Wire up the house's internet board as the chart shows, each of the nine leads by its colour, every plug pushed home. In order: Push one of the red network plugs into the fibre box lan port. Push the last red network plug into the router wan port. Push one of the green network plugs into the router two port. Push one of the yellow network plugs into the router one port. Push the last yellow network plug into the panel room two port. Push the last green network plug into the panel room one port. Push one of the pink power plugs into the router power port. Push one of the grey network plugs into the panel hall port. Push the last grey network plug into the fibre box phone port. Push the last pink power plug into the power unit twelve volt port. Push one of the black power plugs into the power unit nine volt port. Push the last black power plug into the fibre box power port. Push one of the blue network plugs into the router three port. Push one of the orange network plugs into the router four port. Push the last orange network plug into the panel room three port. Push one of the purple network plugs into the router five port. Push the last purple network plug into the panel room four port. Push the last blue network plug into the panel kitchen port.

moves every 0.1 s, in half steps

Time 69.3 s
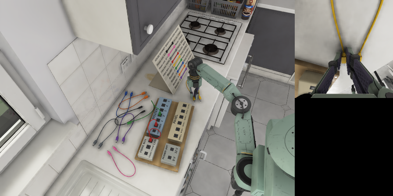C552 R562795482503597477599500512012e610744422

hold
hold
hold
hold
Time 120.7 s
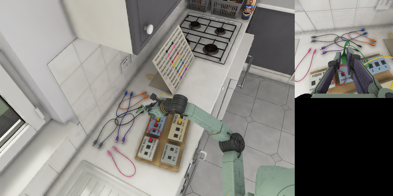C552 R488742419441571538556501583014e591756374

R506500517 B500509500
R505500517 B500509500
R505500515 B500508500
R505500515e490504503 B500508500
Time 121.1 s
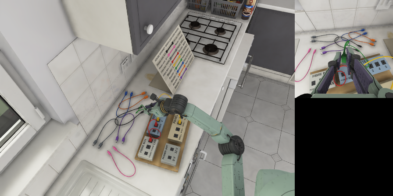C552 R488742419441571539556501583014e590756371

R506500513e497504501 B500507500
R504500512e497500501 B500506500
R504498512 B500506500
R503500510 B500505500
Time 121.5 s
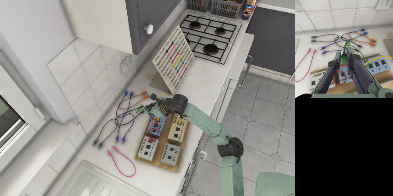C552 R488742419441571538556501583014e588757369

R504500508 B500505500
R504500508 B500504500
R502500507 B500504500
R500500504
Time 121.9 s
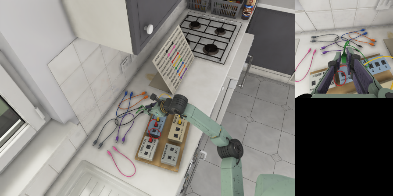C552 R488742419441571538556501583014e587757367

R500500504 B500502500
R502500505
B499502500
hold
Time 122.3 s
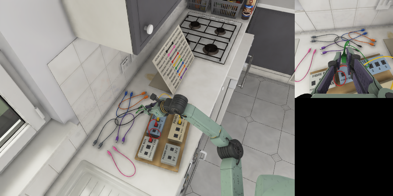C552 R488742419441571539556501583014e587757366

hold
hold
hold
R522506493506514500500
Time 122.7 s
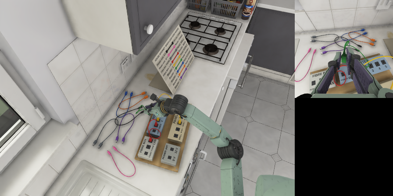C552 R489742419441571539556501583014e587757366

R549516484512532502500
R581530472519554505500
R606544467527572508500e594522475
R610564472533580510500e582526475
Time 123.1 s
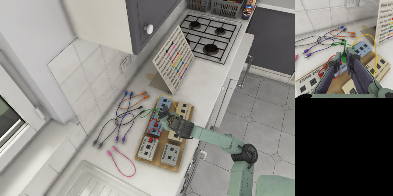C552 R507750413463558572586493551014e604761362

R604580483536580513500e559526479
R594594494539576516500e549490477
R584596499538570518500e528454482
R561580501529552513500e500448494
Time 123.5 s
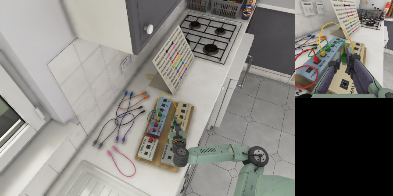C552 R526769411501533595600498499014e615760357

R536562500520534509500e482460502
R515534501509516503500e482478504
hold
hold
